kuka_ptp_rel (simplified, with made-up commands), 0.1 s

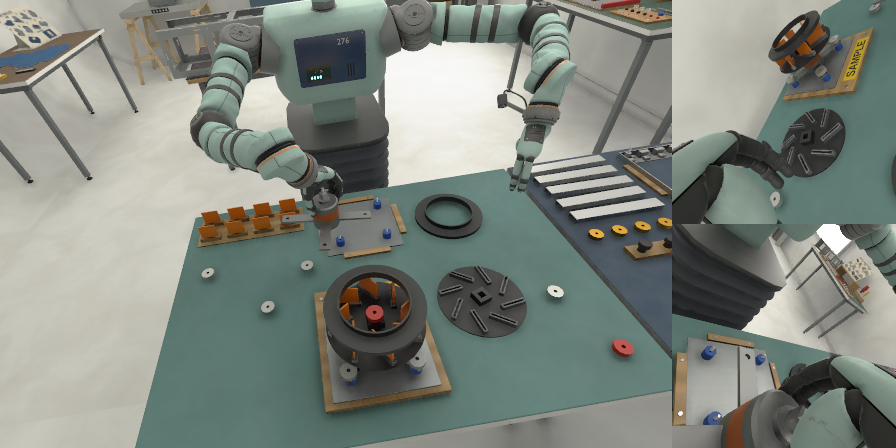R joints 73 30 -41 64 146 -129 -38, 516 -84 178, 0 0 -100, -65 76 0, 50, tips 13 6 105, 20 68 105, 5 69 106. L joints 54 82 -49 101 104 -57 15, 531 332 172, -1 0 -100, -86 51 0, 48, tips 12 -9 104, 20 -69 105, 5 -69 106. Torso joints 255. Base. Camera 1098 -89 644, -74 3 -67, 13 99 -10

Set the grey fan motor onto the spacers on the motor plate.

R: PTP_REL {A1 0.05, A2 -0.95, A3 -1.22, A4 0.70, A5 1.13, A6 -1.52, A7 -0.86}
R: GRIP(35.2)
L: GRIP(47.8)
